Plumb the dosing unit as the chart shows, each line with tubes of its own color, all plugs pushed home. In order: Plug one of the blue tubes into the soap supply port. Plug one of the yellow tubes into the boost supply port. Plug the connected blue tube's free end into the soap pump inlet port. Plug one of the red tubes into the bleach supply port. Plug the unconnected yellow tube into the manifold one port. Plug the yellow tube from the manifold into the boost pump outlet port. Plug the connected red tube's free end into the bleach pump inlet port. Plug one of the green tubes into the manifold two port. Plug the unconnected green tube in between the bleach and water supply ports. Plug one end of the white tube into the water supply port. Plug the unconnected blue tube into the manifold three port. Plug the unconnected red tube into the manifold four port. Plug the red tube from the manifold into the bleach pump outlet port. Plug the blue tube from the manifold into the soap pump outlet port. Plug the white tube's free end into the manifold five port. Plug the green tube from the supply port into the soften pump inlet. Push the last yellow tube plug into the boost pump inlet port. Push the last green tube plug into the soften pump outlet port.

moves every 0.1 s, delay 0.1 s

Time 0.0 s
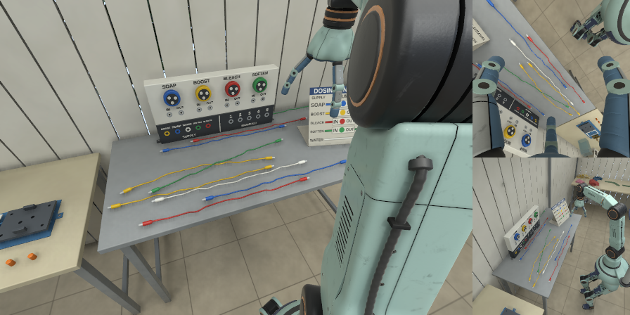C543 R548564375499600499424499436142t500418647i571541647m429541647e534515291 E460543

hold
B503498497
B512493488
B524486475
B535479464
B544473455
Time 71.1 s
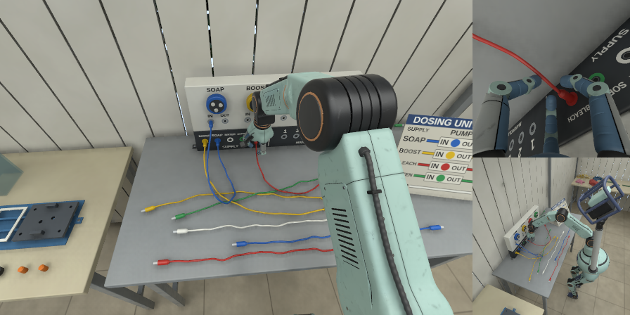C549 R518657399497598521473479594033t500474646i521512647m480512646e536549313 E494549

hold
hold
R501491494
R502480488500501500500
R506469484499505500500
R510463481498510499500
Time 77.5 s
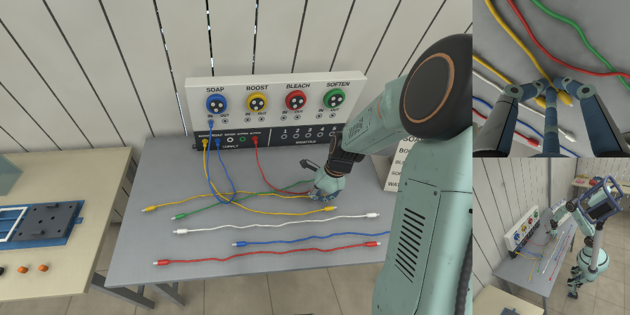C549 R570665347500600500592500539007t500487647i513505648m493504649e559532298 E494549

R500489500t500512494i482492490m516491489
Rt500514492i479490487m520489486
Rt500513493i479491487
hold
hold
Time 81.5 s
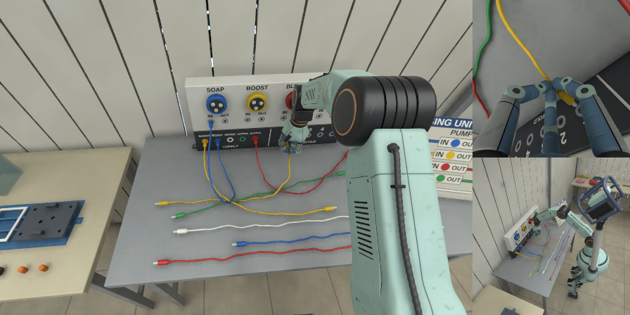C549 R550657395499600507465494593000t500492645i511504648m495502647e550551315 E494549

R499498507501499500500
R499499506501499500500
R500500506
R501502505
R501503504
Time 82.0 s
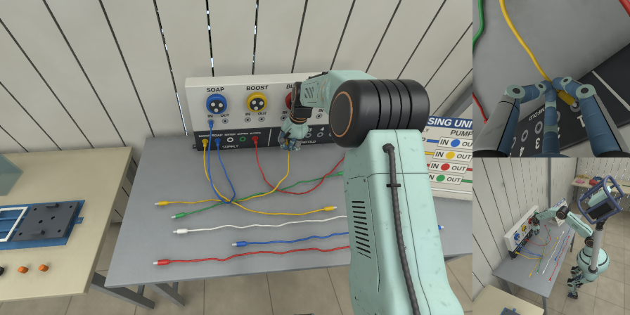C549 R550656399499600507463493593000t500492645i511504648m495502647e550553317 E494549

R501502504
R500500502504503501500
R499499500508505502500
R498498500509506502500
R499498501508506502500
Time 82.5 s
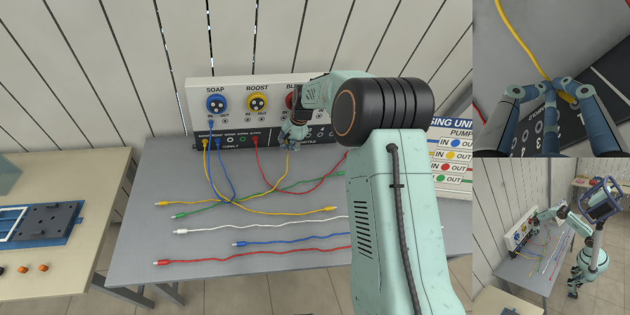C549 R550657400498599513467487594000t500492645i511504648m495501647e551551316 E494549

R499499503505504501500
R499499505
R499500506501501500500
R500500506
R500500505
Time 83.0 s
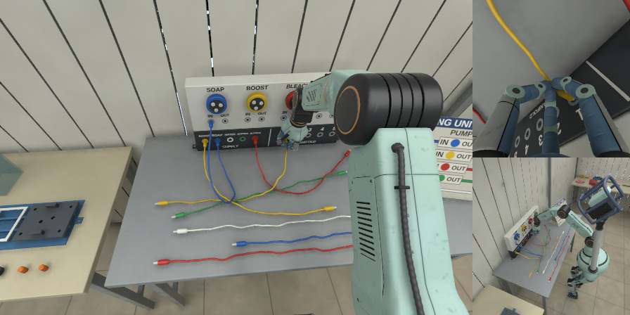C549 R549657401498598520474480594000t500492645i511503648m495501647e550549314 E494549

R500499504
hold
hold
R500500505t500514492i477490485m521490485
R500500507t500520487i469486476m528486476
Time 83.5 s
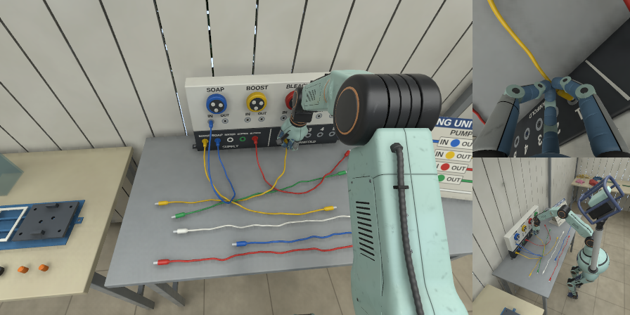C549 R549656402498598520474480594001t500491646i511503648m495501647e550549315 E494549

R499500509t500521486m529486475
R499499510i469486475
R499499510t500522486
R499499511
R499499511i471489477
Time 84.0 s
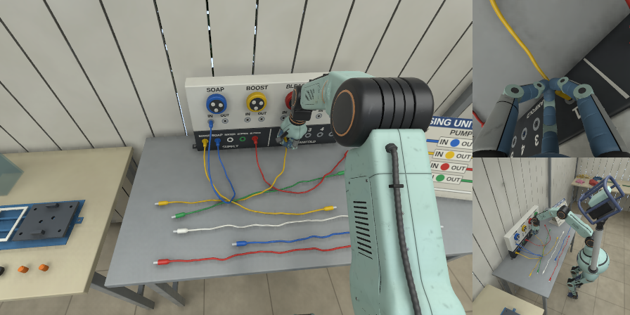C549 R549657404498598520473480594000t500490646i508499646m496499646e550551317 E494549

R500500509i472490479
hold
hold
R500500503
R500500498
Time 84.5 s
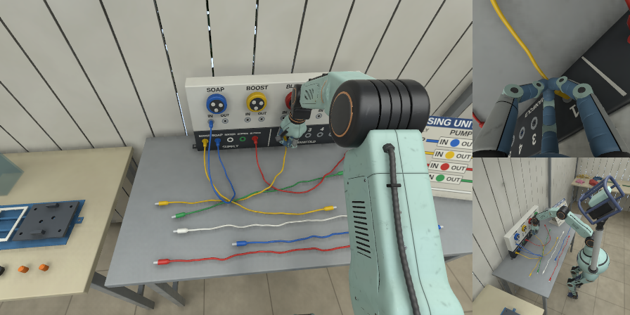C549 R549656405498598520473480594001t500488647i508497645m496497646e550552317 E494549

R501500495
R501501493i472491479
R501501494
hold
hold
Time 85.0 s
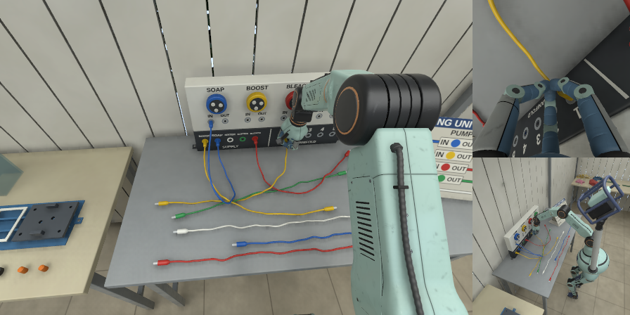C549 R549656402498598521474479594000t500492645i508500645m496501647e550549315 E494549

hold
Rt500520487i473488479m528485475
Rt500512492i481493486m519490483
Rt500497499i498503497m500501495
Rt500486501i511510501m487509499
Rt500484503i512511502m484510501
Rt500484503i513511502m486509502
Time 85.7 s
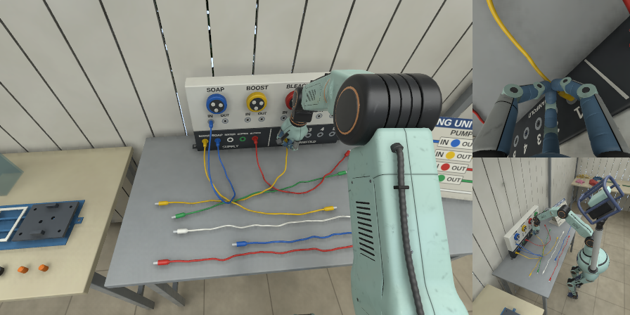C549 R549656402498598521474479594001t500492644i509502645m494503645e550549315 E494549

Rt500489502i507505501m494504501
Rt500497500i502500500
Rt500502500i499499500
Rt500504499
Rt500503500
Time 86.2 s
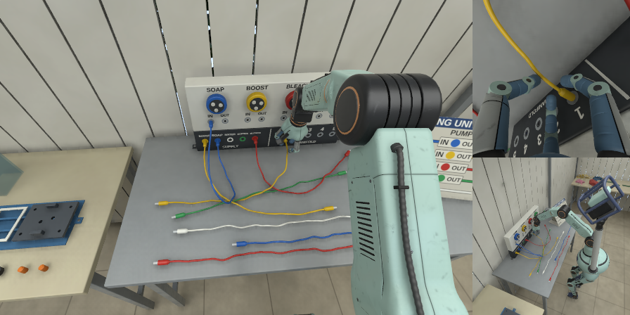C549 R549656402498598521473479594033t500474647i521512647m480512646e550549315 E494549

hold
hold
R500491495
R499480489500499500500
R495468484500495500500
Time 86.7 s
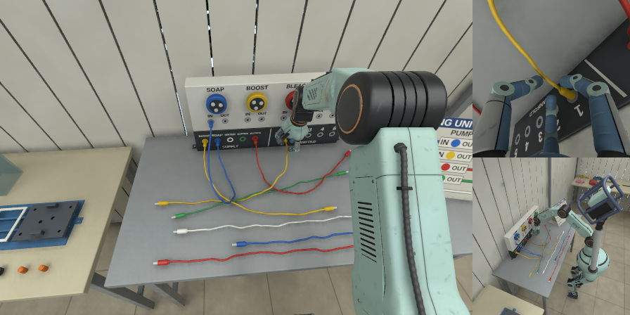C549 R549655401498598521473479594031t500477647i520512646m480512646e550548313 E494549

R490461482499491500500
R483456482498488500500
R477456483497486499500
R470460484497483499500
R465465483497482499500
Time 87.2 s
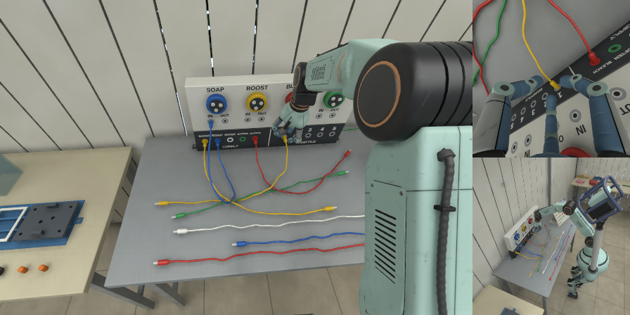C549 R542634392495598519457481588030t500477647i520512646m480512646e548534302 E494549

R461474482498481499500
R461483481498481499500
R460490481497481499500
R460495481497481499500
R460498482498481499500
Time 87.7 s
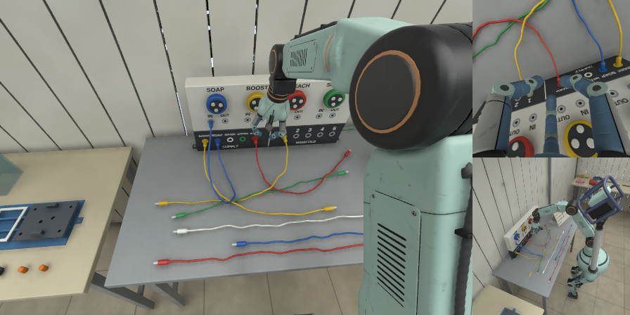C549 R520621381492599512426486566030t500477647i520512646m480512646e542528294 E494549

R462499482498481499500
R463499482498482499500
R463500482498481499500
R463500482499481499500
R463500483499481499500
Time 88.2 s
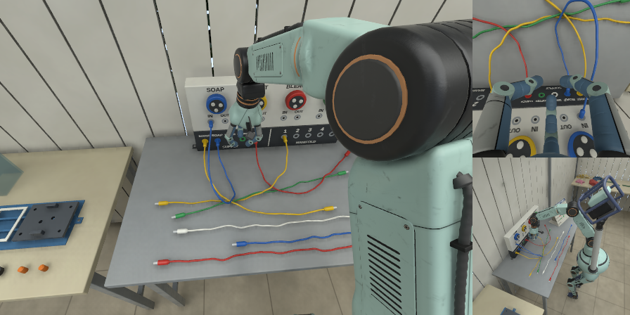C549 R499621370491599506407490536030t500477647i520512646m480512646e535527291 E494549

R463500483499482498500
R463501482499482498500
R462500481499481498500
R462501482499481499500
R461504481499481499500
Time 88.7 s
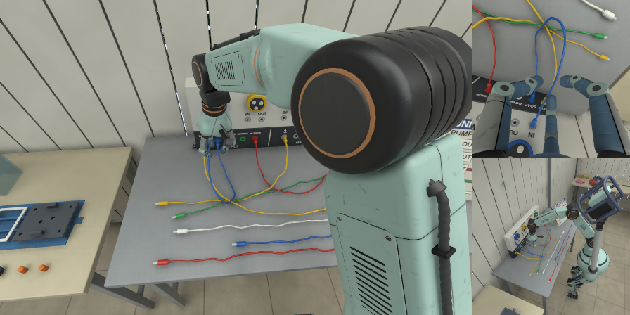C549 R479621360494600502400494502030t500477647i520512646m480512646e527528289 E494549

R460507481500482498500
R459513480500482498500
R460519481500481498500
R462529482500481498500
R466536484500483499500
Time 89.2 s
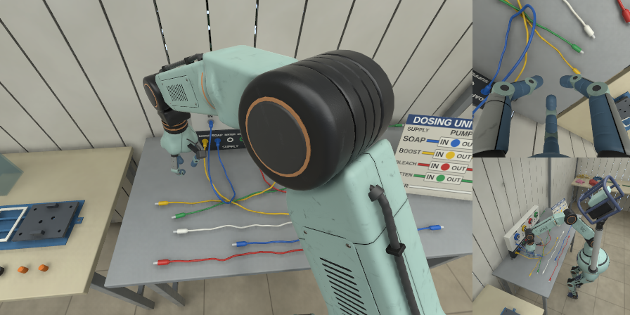C549 R460626350497600500405497470030t500477647i520512646m480512646e515533289 E494549

R471543486500484499500
R476545488501485499500
R481542490501489499500
R485536493500493500500
R491529496500496500500
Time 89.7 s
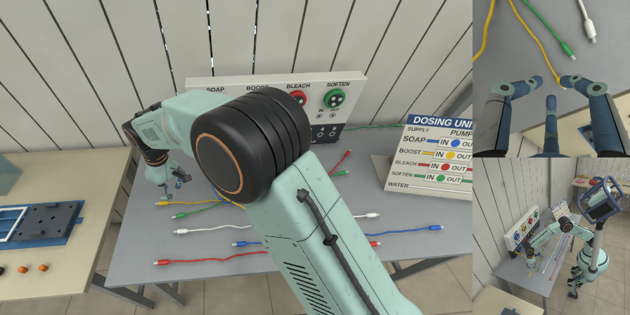C549 R445649343500600500417500444030t500477647i520512646m480512646e502544292 E494549

R495522498
R498512499
hold
hold
hold
hold
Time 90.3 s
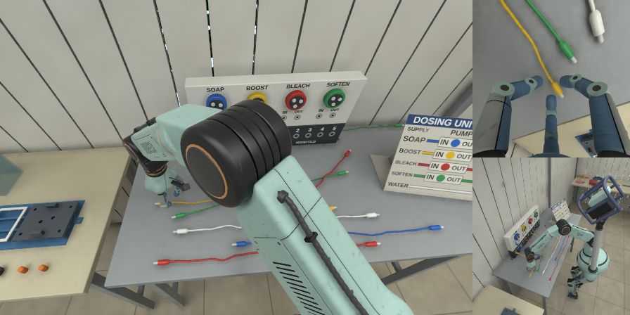C549 R442658341500600500419500442030t500477647i520512646m480512646e498549294 E494549

R500507503500501501500
R500515506500502501500
R500518506
R499517504501501500500
R500514502
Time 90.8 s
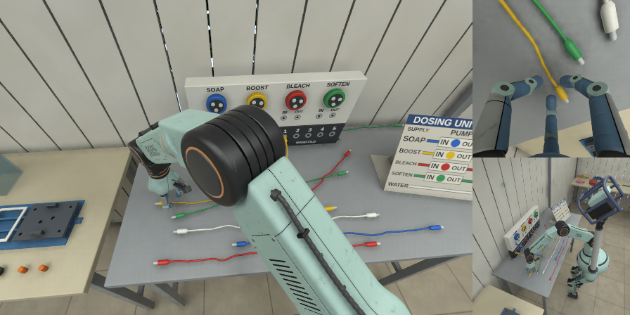C549 R442664343500600500418500443030t500477647i520512646m480512646e497552296 E494549

R501511500500501500500
R501506500
hold
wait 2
R499501500t500506500i496497500m504498500
R499502500
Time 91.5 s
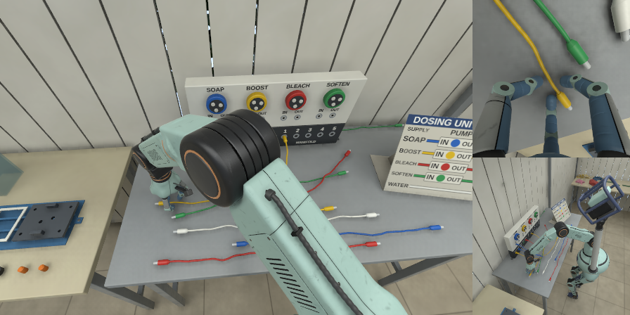C549 R442668344500600500417500444030t500477647i520512646m480512646e496555297 E494549

R499502499t500506500i496497500m504498500
R499503499t500506500i496498500m504497500
Rt500505500i496498500m504497500
R499503500t500505500i496498500m504497500
R498503500t500505500i496498500m505498500
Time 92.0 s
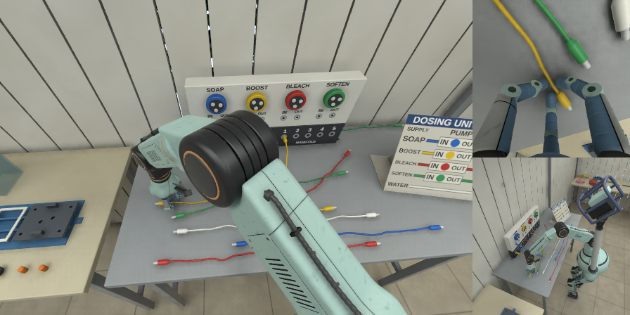C549 R442669344500600500417500444017t500485647i515508646m485509647e496555297 E494549

Rt500505500i496498500m505498500
R498503499t500505500i496498500m505498500
Rt500506500i495497500m505497500
R498503500t500507499i494497499m506497499
R497504500t500502499i498499499m507496499
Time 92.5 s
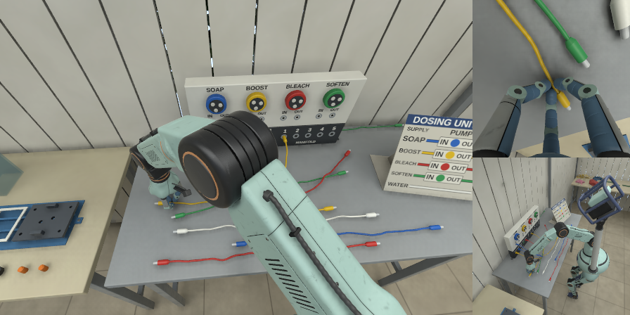C549 R441668344500600500417500444006t500491648i512506648m490506648e495556297 E494549

R497503500m508496498
R498500500m508496498
R500496499t500506497i493498497m506497497
R500490500t500511495i486494494m511494493
R500485500t500515492i480491489m516491488
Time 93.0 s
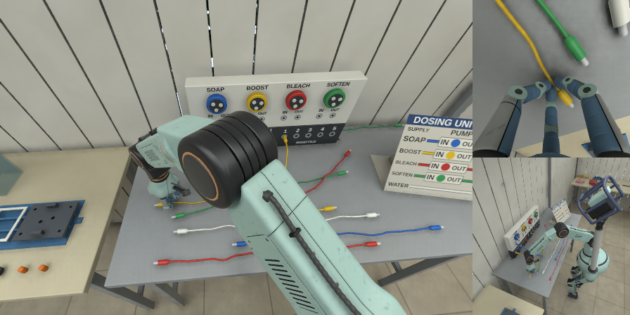C549 R441668343500600500417500444003t500492648i513506648m495503648e496555297 E494549

R500484500t500515492i479490488m518490487
R500489500
Ri480490488
hold
hold
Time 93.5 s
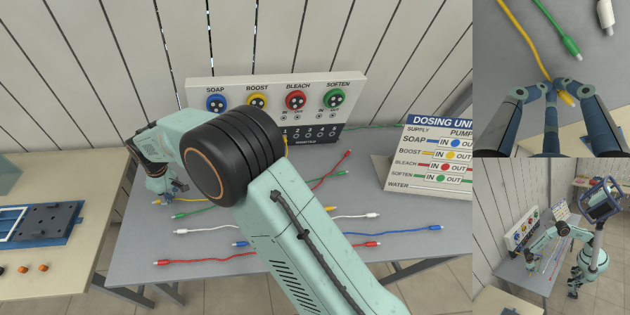C549 R441662343500600500417500444000t500494647i512505648m495503647e497552295 E494549

R501489501
R503477501
R509465503500505500500
R514458505500510501500
R518454507500514501500
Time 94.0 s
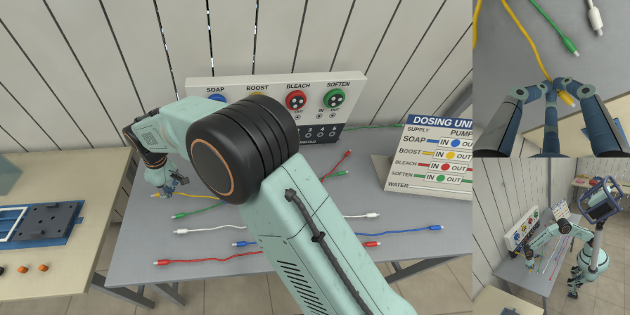C549 R443650345499600501414500448000t500494647i511505648m495503647e500547294 E494549

R520455508499517501500
R522458509499519501500
R524462510499519500500
R526469511500519500500
R528475512500518501500
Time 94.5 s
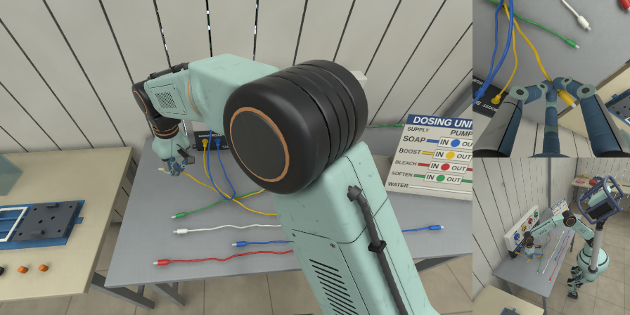C549 R455628350497600501402498479000t500494647i512505648m495503647e512535290 E494549

R532480513500519501500
R533485513500519500500
R532490513500518500500
R532493513500518501500
R533497513500519501500
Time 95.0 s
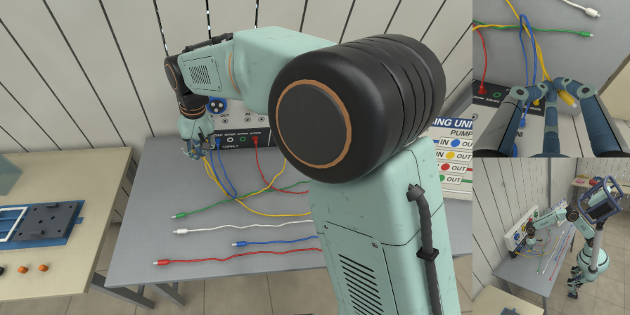C549 R472619357496600502401496514000t500494647i512505648m495503647e522529288 E494549

R535499514501519500500
R535500514501519500500
R534500514501519500500
R534500514501519500500
R535500514500519500500
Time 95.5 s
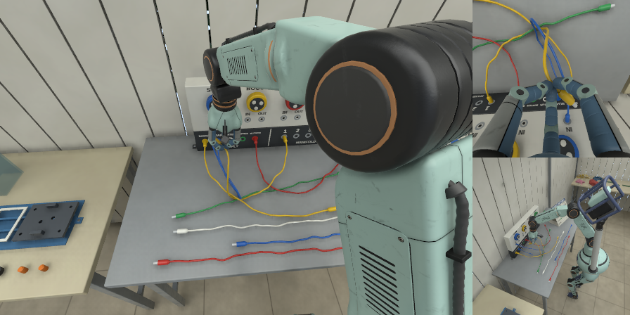C549 R489618364496600504411494545000t500494647i512505648m495503647e530527288 E494549

R536500514500518500500
R538501516501519500500
R539503516501519500500
R540504517501518500500
R540509523501518500500
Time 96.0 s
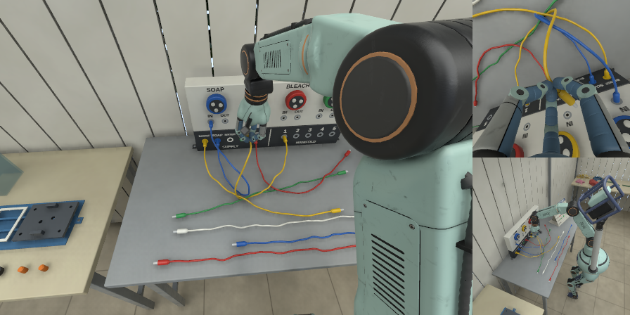C549 R511619373497600507435493576000t500494647i512504648m495503647e536527290 E494549

R538515528501517500500
R525520530501514500500
R511522529501509499500
R503519524501504499500
R500514518
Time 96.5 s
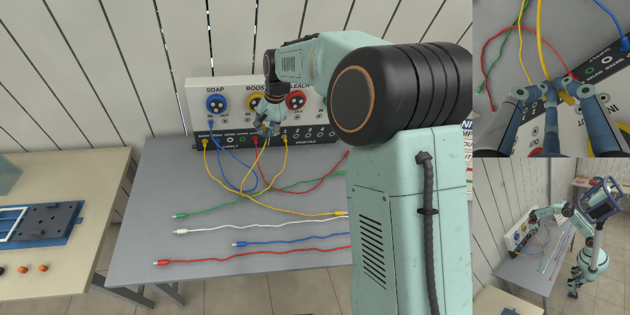C549 R524629388499600508456493589000t500494647i512504648m495503647e540535301 E494549

R499507510
R499502503501500500500
hold
hold
R499503505500505501500
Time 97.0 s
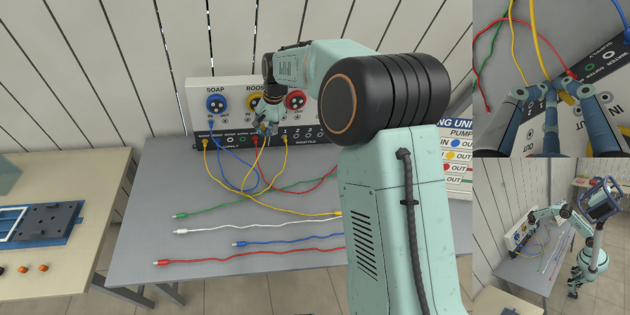C549 R524631392499600509456492590000t500494647i512504648m495503647e540539306 E494549

R498505509500509501500
R498505510500508501500
R498503509500505501500
R500502507
R501502505500501500500
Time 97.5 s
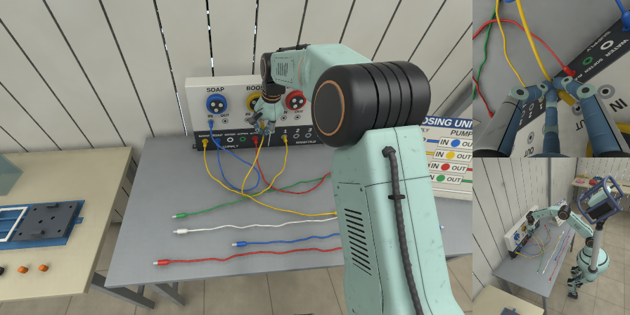C549 R523633396499600509467491594000t500494647i512504648m495503647e539543309 E494549

R501502504
R501502504501500500500
R500500503503501500500
R500497501506502501500
R499495501507502501500
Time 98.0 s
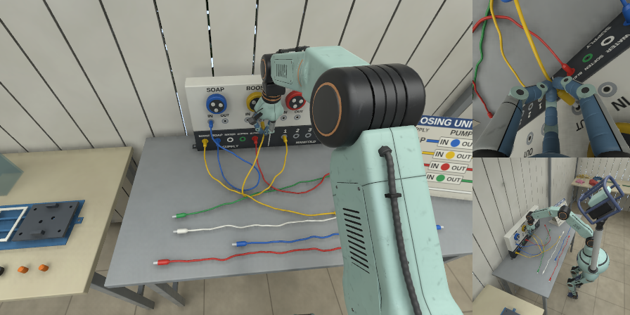C549 R524634398499599511468489594000t500494647i512504647m495503647e539544310 E494549

R499495501507503501500
R499495502507503501500
R499495503507503501500
R499497504
R499499506
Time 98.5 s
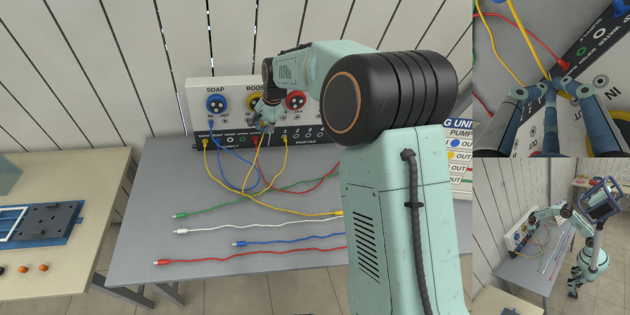C549 R523632398498597522473478594000t500493647i511503647m495502647e540538305 E494549

R500500508
R500499509t500516491
R500500506
hold
hold
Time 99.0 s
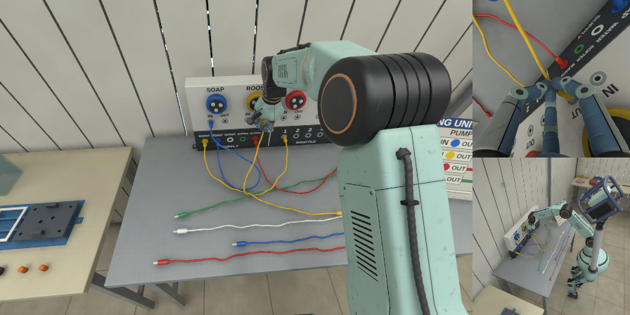C549 R523632400498597522473478594000t500493647i511502647m495502647e539539306 E494549

hold
R499500505t500518489i478491485m521489484
R499500507t500524484i471487478m528485476
R499499509t500525483i470486476m529485474
R500499510
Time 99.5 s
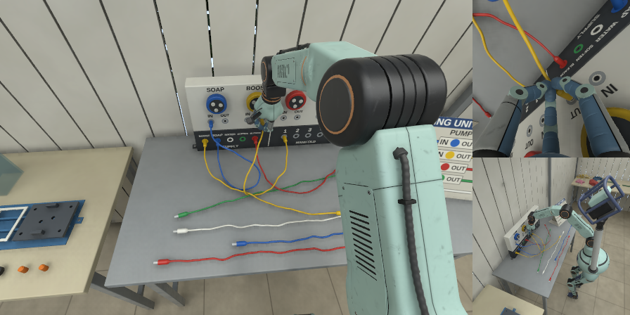C549 R523632401498597522473478594000t500493647i510502647m495501647e539540307 E494549

R500500511m529485475
R499500512
R499500511
R499500510t500526483
R499500510
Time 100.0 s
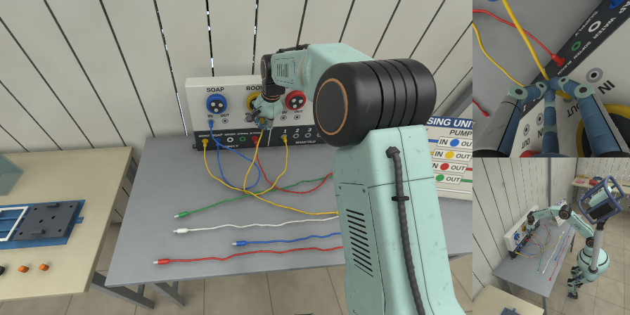C549 R523631403498597522473478594000t500492647i510500646m495500647e539542309 E494549

R499500509501500500500
R500500505
R500500500
R500500496
R501500494
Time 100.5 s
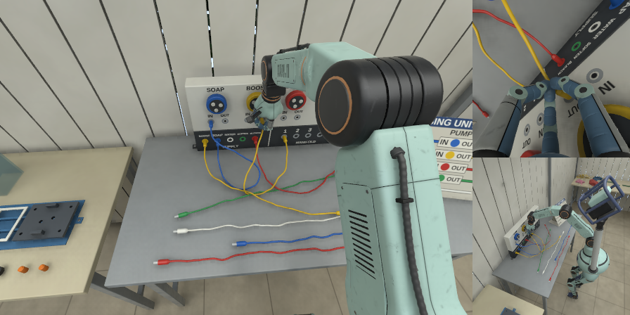C549 R523631402498597523473477594000t500492647i510500646m495500647e539540307 E494549

R501500495
hold
Rt500524484
hold
Ri471487477
Rt500514490i479491485m519489484
Rt500497497i496501495m501500495
Rt500485500i508508500m487508499
